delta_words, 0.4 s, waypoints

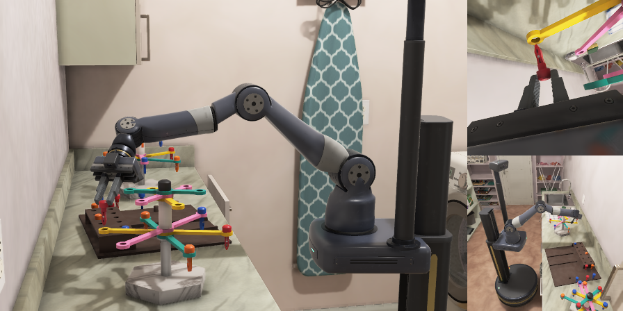R -315 407 1525, -17 61 -77, 97 -2 -23, 21. Base. Camera 633, 0 19 98, 100 0 0

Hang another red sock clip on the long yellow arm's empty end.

R right 1 down 18 near 1 close 21 B500500500
